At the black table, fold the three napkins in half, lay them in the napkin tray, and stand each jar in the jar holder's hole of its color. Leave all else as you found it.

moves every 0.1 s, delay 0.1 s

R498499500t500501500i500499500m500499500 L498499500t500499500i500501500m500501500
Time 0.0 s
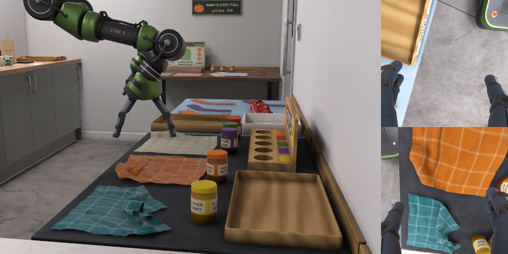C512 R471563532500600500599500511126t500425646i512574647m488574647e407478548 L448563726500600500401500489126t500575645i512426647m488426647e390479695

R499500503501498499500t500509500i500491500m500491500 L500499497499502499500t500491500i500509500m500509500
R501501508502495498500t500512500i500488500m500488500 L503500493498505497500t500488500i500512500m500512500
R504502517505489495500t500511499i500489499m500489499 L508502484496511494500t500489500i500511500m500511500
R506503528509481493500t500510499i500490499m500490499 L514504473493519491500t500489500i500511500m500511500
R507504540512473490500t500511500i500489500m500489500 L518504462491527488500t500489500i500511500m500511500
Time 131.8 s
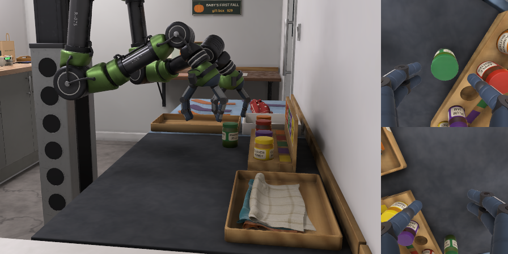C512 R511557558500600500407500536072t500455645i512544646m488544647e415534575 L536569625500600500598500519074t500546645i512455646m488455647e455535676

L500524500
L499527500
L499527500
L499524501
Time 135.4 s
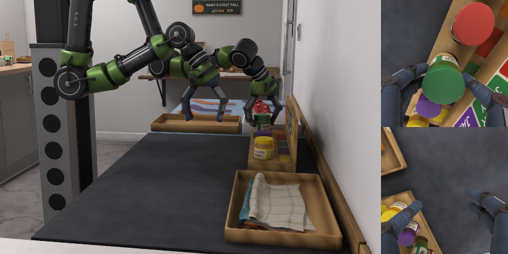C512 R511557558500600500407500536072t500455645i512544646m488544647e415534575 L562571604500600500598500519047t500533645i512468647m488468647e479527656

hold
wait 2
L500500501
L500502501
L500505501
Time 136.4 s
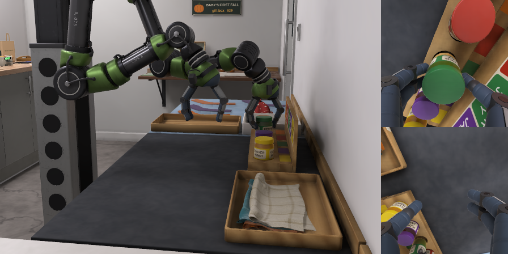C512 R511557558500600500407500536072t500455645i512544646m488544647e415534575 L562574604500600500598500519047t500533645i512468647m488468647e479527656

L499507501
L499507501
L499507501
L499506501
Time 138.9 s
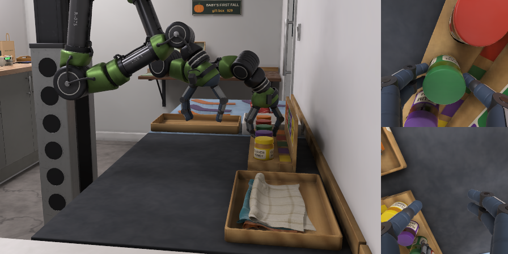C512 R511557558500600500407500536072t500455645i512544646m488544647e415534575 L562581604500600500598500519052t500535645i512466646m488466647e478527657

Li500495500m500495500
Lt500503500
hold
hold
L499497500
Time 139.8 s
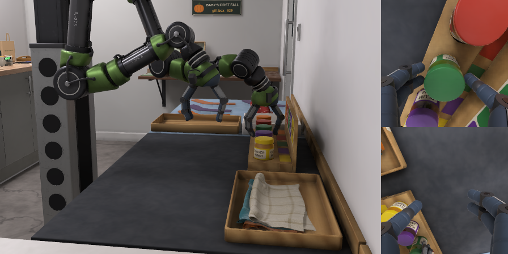C512 R511557558500600500407500536072t500455645i512544646m488544647e415534575 L562578604500600500598500519063t500540645i512461646m488461647e478527656

L484461503
L472461505t500505500i500494500m500495500
L460463506
L450467508
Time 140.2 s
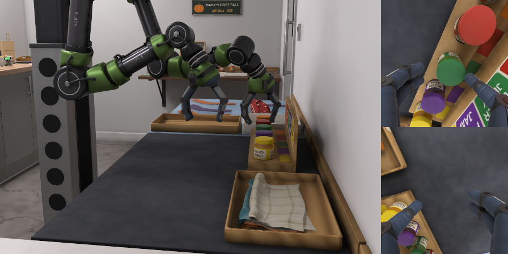C512 R511557558500600500407500536072t500455645i512544646m488544647e415534575 L556566605500600500598500519069t500544645i512457647m488458647e475529658

L444469509m500498500
L443472510
L445475509
L454480508
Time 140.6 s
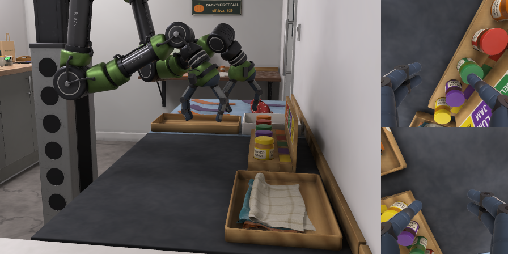C512 R511557558500600500407500536072t500455645i512544646m488544647e415534575 L539557608501600500598499519072t500545645i512455646m488456647e466532663

L465485506
L477490504
L487494503
hold
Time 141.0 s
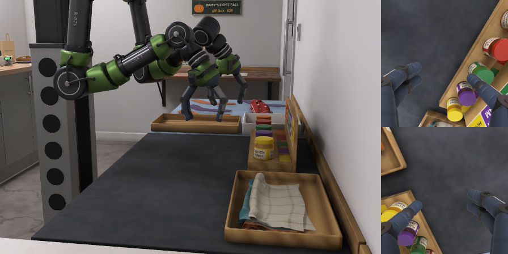C512 R511557558500600500407500536072t500455645i512544646m488544647e415534575 L530554609500600500598500519072t500545645i512455646m488456647e462533666

hold
hold
hold
hold
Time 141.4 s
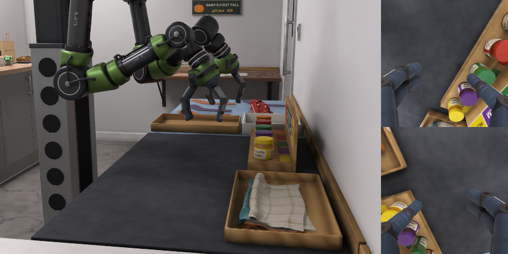C512 R511557558500600500407500536072t500455645i512544646m488544647e415534575 L530553610500600500598500519072t500545645i512455646m488456647e462533666

hold
hold
hold
hold
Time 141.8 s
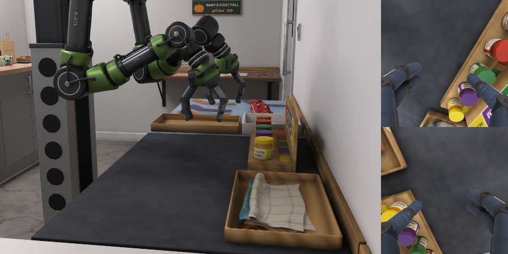C512 R511557558500600500407500536072t500455645i512544646m488544647e415534575 L530553610500600500598500519072t500545645i512455646m488456647e462533666

done
